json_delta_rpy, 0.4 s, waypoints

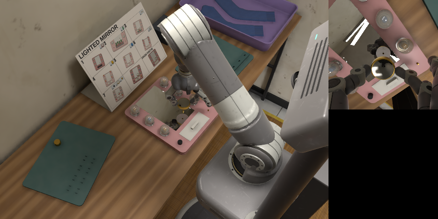R 454 -172 105, 0 1 -100, -66 -75 -1, 50, tips 0 -38 176, 30 101 174, 0 35 178, -30 100 174. Base. Camera -56 546 1270, 38 -44 -81, -76 -65 0

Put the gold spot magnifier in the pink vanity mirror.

{"arm": {"position": {"x": 0.6, "y": 0.3, "z": -44.7}, "rotation": {"roll": 0.8, "pitch": 0.6, "yaw": 0.5}, "grip": 0.23, "thumb": {"thumb_x": 0.0, "thumb_y": 5.8, "thumb_z": -1.0}, "index": {"index_x": 0.0, "index_y": -0.4, "index_z": 0.2}, "middle": {"middle_x": 0.0, "middle_y": -7.8, "middle_z": -1.2}, "ring": {"ring_x": 0.0, "ring_y": -0.4, "ring_z": 0.2}}}
